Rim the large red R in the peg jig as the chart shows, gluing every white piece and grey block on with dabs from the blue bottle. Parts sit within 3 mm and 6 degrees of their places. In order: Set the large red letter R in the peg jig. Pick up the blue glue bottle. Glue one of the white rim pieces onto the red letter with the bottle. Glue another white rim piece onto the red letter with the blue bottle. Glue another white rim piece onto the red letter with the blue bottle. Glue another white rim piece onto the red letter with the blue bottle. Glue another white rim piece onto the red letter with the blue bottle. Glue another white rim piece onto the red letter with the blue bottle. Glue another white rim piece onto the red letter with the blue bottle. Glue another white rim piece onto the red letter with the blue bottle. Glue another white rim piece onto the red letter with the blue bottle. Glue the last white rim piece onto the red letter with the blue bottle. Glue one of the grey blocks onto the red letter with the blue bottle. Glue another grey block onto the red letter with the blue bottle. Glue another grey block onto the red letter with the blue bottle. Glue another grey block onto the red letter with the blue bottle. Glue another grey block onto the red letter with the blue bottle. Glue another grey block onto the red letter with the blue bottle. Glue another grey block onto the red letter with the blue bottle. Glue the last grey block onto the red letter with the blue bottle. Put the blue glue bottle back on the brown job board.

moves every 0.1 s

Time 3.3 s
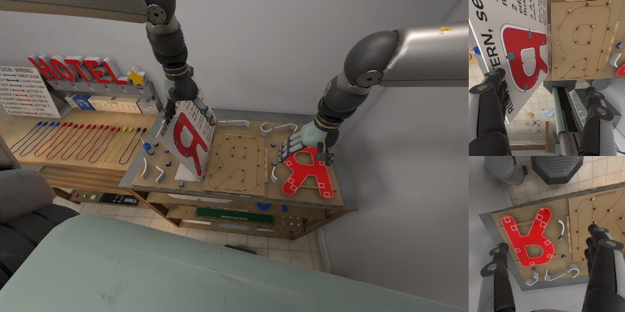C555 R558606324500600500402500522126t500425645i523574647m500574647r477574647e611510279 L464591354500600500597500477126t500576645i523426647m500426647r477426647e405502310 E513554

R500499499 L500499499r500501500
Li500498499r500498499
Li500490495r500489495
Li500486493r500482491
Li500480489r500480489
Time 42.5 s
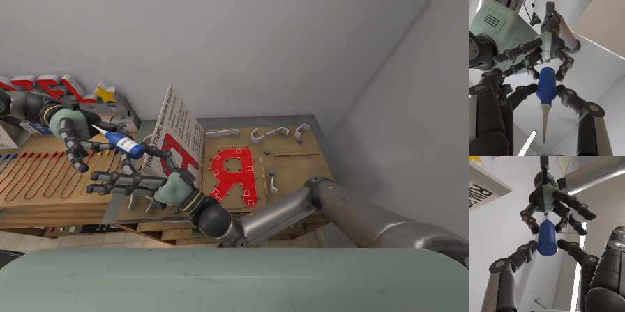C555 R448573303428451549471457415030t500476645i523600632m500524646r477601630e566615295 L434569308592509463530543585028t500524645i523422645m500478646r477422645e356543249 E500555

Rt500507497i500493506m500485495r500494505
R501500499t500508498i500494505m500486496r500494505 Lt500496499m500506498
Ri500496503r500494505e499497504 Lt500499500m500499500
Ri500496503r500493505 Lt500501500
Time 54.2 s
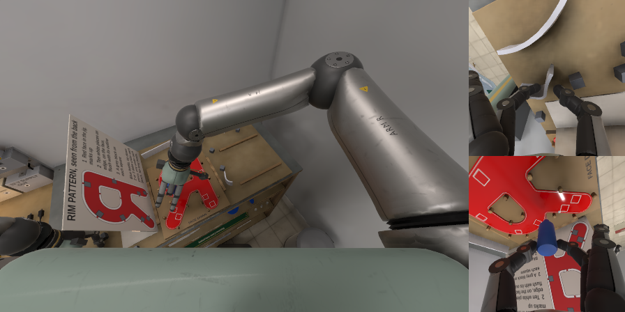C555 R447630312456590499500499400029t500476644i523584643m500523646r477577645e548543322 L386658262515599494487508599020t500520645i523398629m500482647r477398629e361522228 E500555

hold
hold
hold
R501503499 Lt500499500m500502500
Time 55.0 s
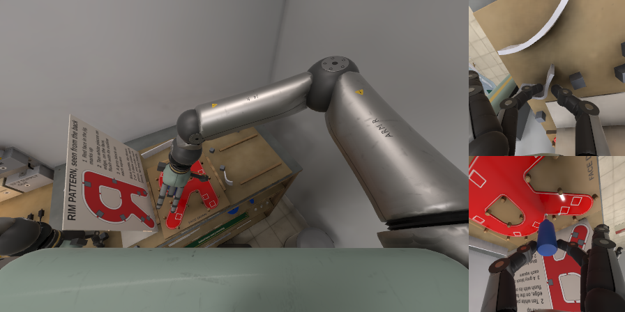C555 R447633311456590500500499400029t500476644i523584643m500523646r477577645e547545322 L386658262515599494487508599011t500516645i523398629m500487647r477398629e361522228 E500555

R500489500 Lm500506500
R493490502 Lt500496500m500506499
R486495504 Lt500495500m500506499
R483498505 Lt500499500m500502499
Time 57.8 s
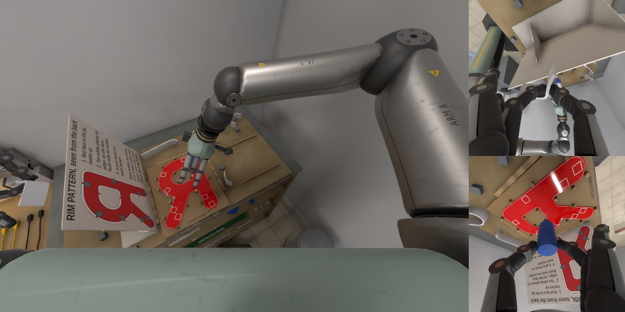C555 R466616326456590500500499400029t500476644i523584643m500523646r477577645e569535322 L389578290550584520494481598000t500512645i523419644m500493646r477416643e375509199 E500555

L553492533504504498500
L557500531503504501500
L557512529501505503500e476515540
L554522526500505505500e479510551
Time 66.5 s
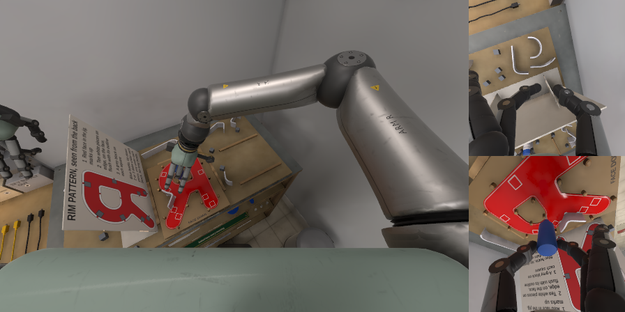C555 R451628327456590500500500400029t500476644i523584643m500523646r477577645e553543323 L351597327486598517491482598018t500519645i523398629m500483647r477398629e368505242 E500555

L471558503496496496500
L478561503496496496500
L482560503496496496500
L483558502496497496500
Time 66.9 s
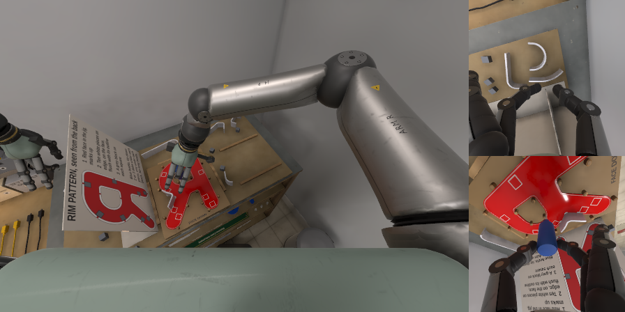C555 R451628327456590500500500400029t500476644i523584643m500523646r477577645e553543323 L341624329493599509484490598018t500519645i523398629m500483647r477398629e364518253 E500555

L483556502497497496500
L483553502497497496500e507521542
L487543501497497497500e511514540
L492531501498499498500e508516530
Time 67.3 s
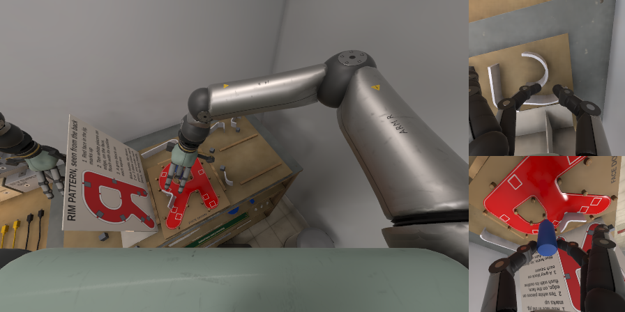C555 R451628326456590500500500400029t500476644i523584643m500523646r477577645e554543322 L334645329499600503479496598018t500519645i523398629m500483647r477398629e366527269 E500555

L497518501e504513517
hold
L501499498501499500500
hold
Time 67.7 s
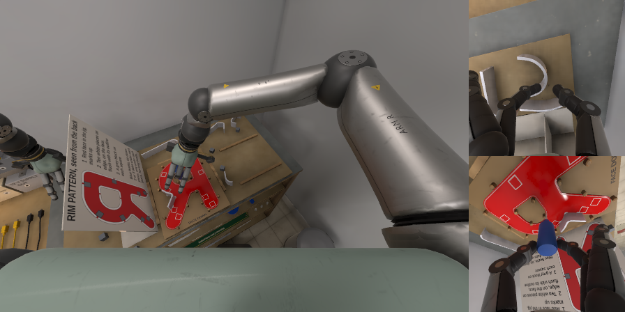C555 R451628326456590500500500400029t500476644i523584643m500523646r477577645e553543323 L333649330499600504478496598018t500519645i523398629m500483647r477398629e366530273 E500555

L501498499500500500500
hold
hold
hold
hold
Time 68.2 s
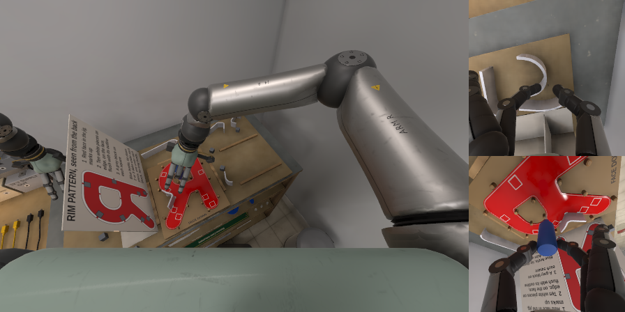C555 R451628326456590500500500400029t500476644i523584643m500523646r477577645e553543322 L333649330499600503479497598018t500519645i523398629m500483647r477398629e366530273 E500555

L501497498
hold
hold
R500505498 L501502498
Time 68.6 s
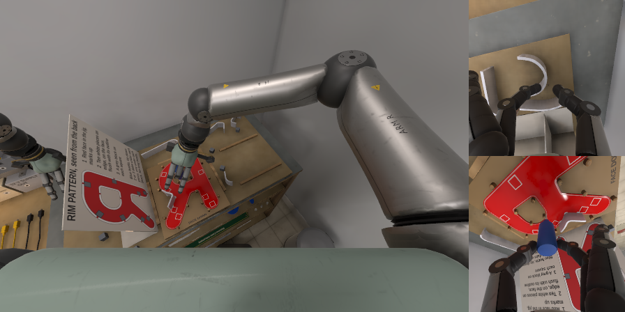C555 R451628326456590500500500400029t500476644i523584643m500523646r477577645e553543323 L333648330499600503479497598018t500519645i523398629m500483647r477398629e366530273 E500555

R500511498 L501505496t500501500m500499500
R500512498 L500509495
R501507498 L500511496
R501497498 L501512498
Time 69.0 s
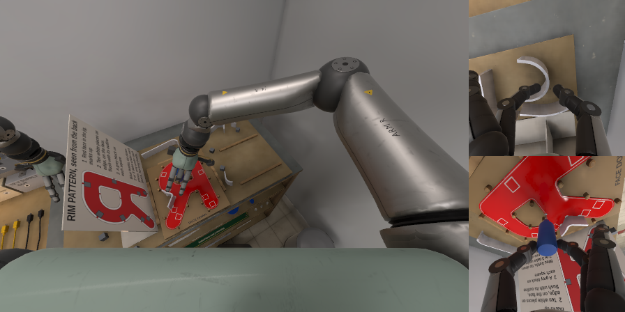C555 R450633326456590500500499400029t500476644i523584643m500523646r477577645e553546323 L333653329499600503479497598019t500519645i523398629m500482647r477398629e366532273 E500555

R500487499 L502511498
R490482504 L502508499
R480484508500500501500 L501505499
R476497509
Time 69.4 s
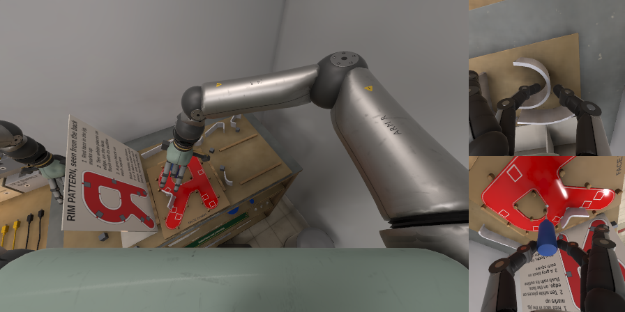C555 R446627328456590500500500400029t500476644i523584643m500523646r477577645e548543322 L333657329499600503479497598020t500520645i523398629m500482647r477398629e366535275 E500555

R477508509
R487508505
R497503501 L502498498
hold
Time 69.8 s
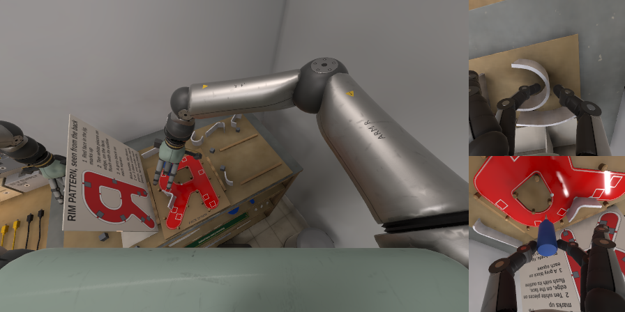C555 R440630331456590500500499400029t500476644i523584643m500523646r477577645e543545321 L333657329499600503479497598020t500520645i523398629m500482647r477398629e367535275 E500555

hold
hold
hold
hold
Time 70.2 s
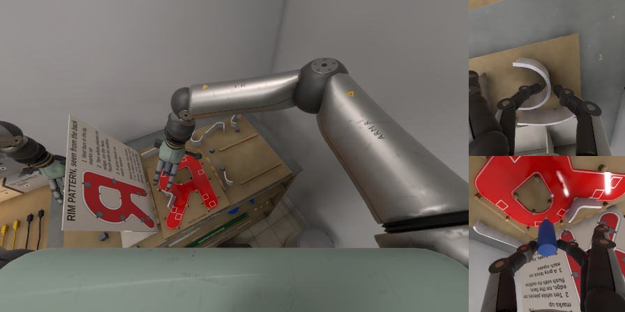C555 R439630331455590500500500400029t500476644i523584643m500523646r477577645e542545321 L333657329499600503479497598020t500520645i523398629m500482647r477398629e366535275 E500555

hold
R501502499 Lt500496500m500504500
R501505500 Lt500495500m500506500
R501507500 Lt500495500
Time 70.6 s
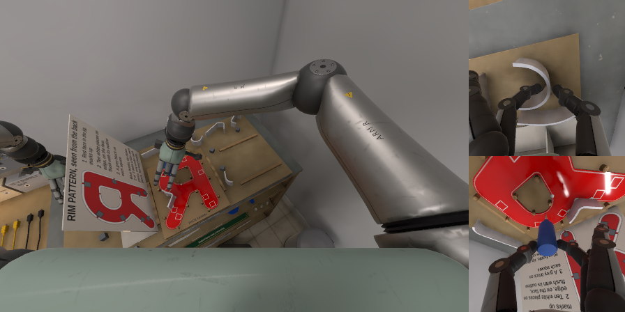C555 R439631331455590500500500400029t500476644i523584643m500523646r477577645e542546321 L333657329499600503479497598015t500517645i523398629m500485647r477398629e366535275 E500555

R501506499 Lt500495500m500506500
R501497498e497496499 Lt500495500m500506500
R502487501 Lt500495500m500506500
R504482511 Lt500495500m500506500
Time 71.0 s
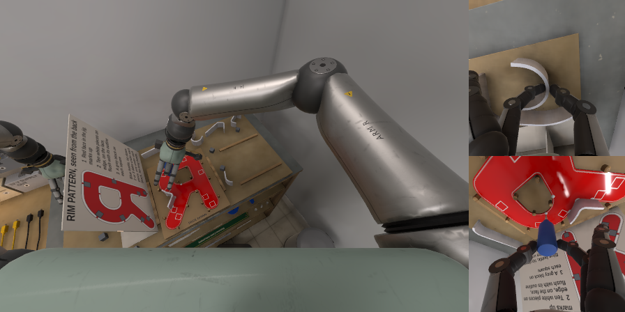C555 R439630332455590500500500400029t500477644i523584643m500523646r477577645e542545321 L333657329499600503479497598003t500512645i523398629m500491647r477398629e366535275 E500555

R505483521 Lt500499499m500503499
R506497526 Lt500496498i500502502m500507496r500502502
R506509525 Lt500493497i500505505m500511494r500506505
R504509515 Lt500493497i500506505m500510495
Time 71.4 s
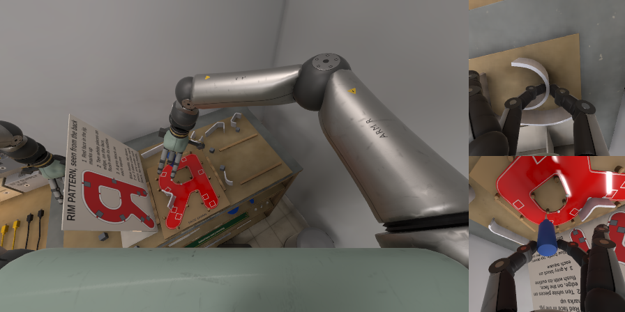C555 R441629342455590500500499400029t500477644i523584643m500523646r477577645e542544321 L333657329499600503479497598001t500512645i523399630m500493647r477400631e366535275 E500555

Lt500493497i500506505r500506505
Li500506505r500506505
R501498498 Li500507505r500507505
Lm500510496r500507505
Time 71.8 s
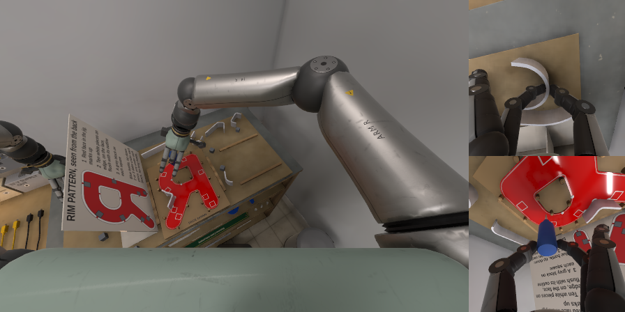C555 R442629344455590500500500400029t500477644i523584643m500523646r477577645e542545321 L333657329499600503479497598000t500511645i523406637m500493647r477407637e366535275 E500555

Li500506504r500507504
Li500506504r500507504
hold
R501501498 L501492499i500504502r500506503
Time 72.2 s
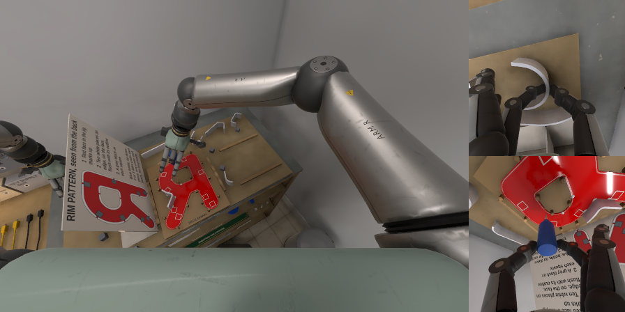C555 R442630344455590500500500400029t500477644i523584643m500523646r477577645e542545321 L333657329499600503479497598000t500511645i523414642m500493647r477415642e366535274 E500555

R502504498 L501480499
R502506498 L501466498r500505502
R502506498 L502456498i500503501r500504502
R501501498 L505449499501497497500
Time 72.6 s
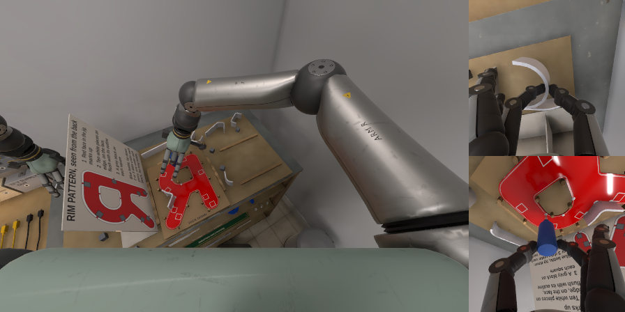C555 R442632343455590500500500400029t500477644i523584643m500523646r477577645e542546321 L333644329499600504479496598000t500511645i523417643m500493647r477420644e366527270 E500555

R501492499 L509446500502493493500i500504502
R501481499 L514443500503489489500i500504502
R502472499 L518442500503487485500
R510467503 L521439501502485483500
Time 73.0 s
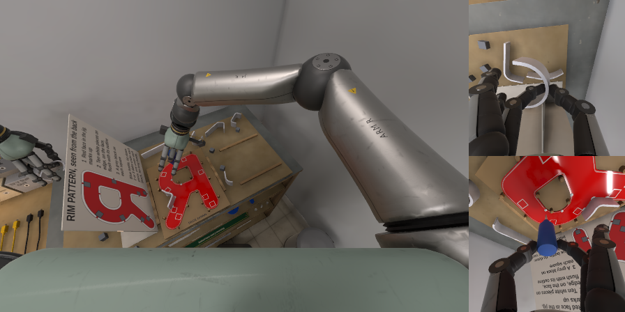C555 R442626344455589500500500400029t500477644i523584643m500523646r477577645e543542321 L338621330514599509465496593000t500511645i523421645m500493647r477422645e366518260 E500555

R525465509 L522438502502484482500
R542473516e533481502 L524439503501484481500
R555487522e542489502 L526439504499483480500
R554498522e539497501 L531444508496480481500
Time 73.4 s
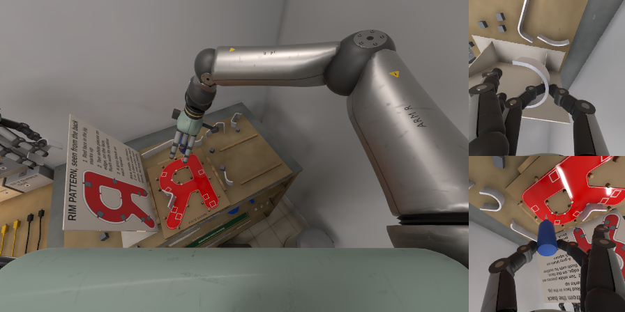C555 R457615350455589500500500400029t500477644i523584643m500523646r477577645e558535322 L349594332537591517443508582000t500511645i523422645m500493647r477422645e367512255 E500555

R543502516e527501500 L539451513493476481500
R525501509e516499499 L546464519489472483500
R509500502e502501500 L552481523485470487500
Re498500500 L556498522482469491500
